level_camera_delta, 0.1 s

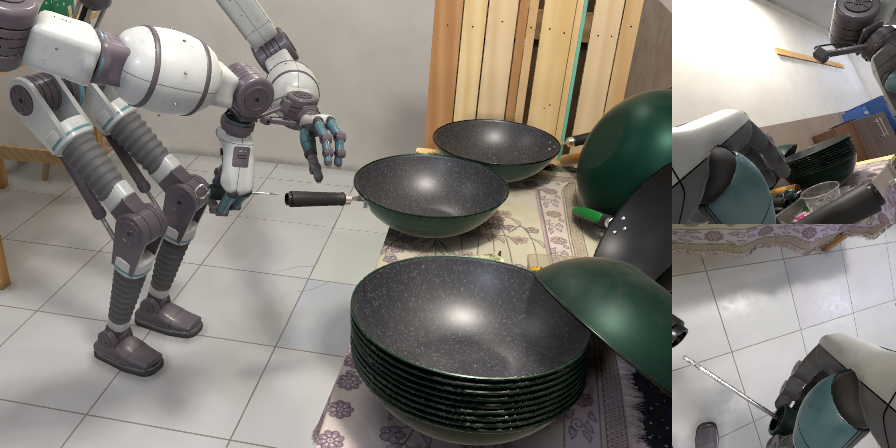R -230 636 1368, -48 68 56, 16 69 -70, 28, tips 21 33 153, 30 82 154, 6 82 155. L -16 634 1507, 18 63 -75, -40 75 54, 53, tips 21 -21 153, 30 -95 154, 6 -95 154. Base. Camera 1347, 1 46 89, 100 -2 0

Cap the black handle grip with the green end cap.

R502500500500500500485t500516497i500490497m500494497 L498524496499501500501t500500500i500500500m500501500 B500500500
